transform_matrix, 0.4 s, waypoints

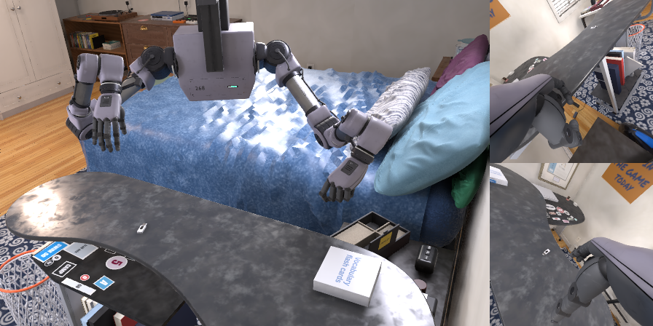R 420 -283 1081, 0 0 -100, 100 0 0, 96, tips 15 -12 123, 26 105 124, 5 106 125, -16 106 122, -40 102 103. L 562 364 923, -8 -5 -100, -59 81 1, 18, tips 16 -24 108, 23 -69 109, 5 -43 74, -11 -40 66, -27 -38 59. Base. Camera 1592 146 1621, -88 -4 -48, -1 100 -5
right matrix: -0.002 1.000 0.003 0.420 1.000 0.002 0.002 -0.283 0.002 0.003 -1.000 1.081; gripper: 0.096; thumb: 0.015 -0.012 0.123; index: 0.026 0.105 0.124; middle: 0.005 0.106 0.125; ring: -0.016 0.106 0.122; little: -0.040 0.102 0.103
left matrix: -0.806 -0.586 -0.083 0.562 -0.584 0.810 -0.051 0.364 0.097 0.007 -0.995 0.923; gripper: 0.018; thumb: 0.016 -0.024 0.108; index: 0.023 -0.069 0.109; middle: 0.005 -0.043 0.074; ring: -0.011 -0.040 0.066; little: -0.027 -0.038 0.059
base: 0.000 0.000 0.000

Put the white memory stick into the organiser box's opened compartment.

right matrix: -0.001 1.000 0.004 0.420 1.000 0.001 0.003 -0.284 0.003 0.004 -1.000 1.081
left matrix: -0.914 -0.405 -0.023 0.612 -0.405 0.914 -0.015 0.226 0.027 -0.004 -1.000 0.934; index: 0.023 -0.068 0.109
